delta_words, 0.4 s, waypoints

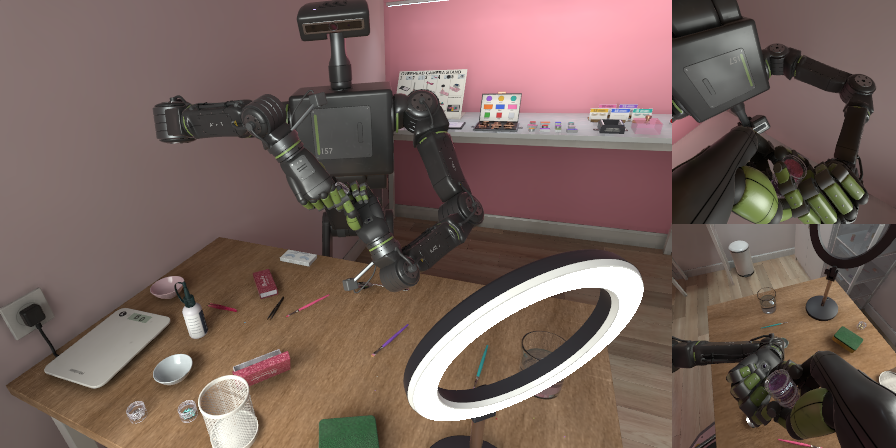R -30 330 768, 30 80 52, 43 37 -82, 0, tips 16 41 123, 16 64 124, 7 45 62, -10 43 56, -22 42 51. L -22 294 758, -43 -89 -18, 18 11 -98, 17, tips 13 -24 125, 15 -67 125, 6 -44 74, -10 -40 66, -21 -39 59. Base. Camera 621, -4 45 89, 100 8 0

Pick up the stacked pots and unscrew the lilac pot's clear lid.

R right 2 down 1 away 1 tipaway 0t501521491i503479492m500499501r500500500l501500500 L left 4 up 7 near 1 tipaway 0 close 4t502499500i500507500m500500500r500500500l500500500 B500500500
